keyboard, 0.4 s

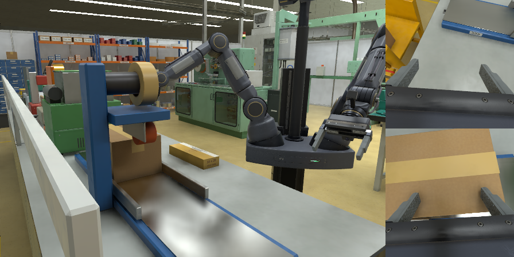R -257 233 1176, -53 77 -37, -57 0 82, 109. L 413 237 789, -56 62 -55, -70 0 72, 110. Camera 431, 0 21 98, 100 0 0

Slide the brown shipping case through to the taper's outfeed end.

R> a37 w56
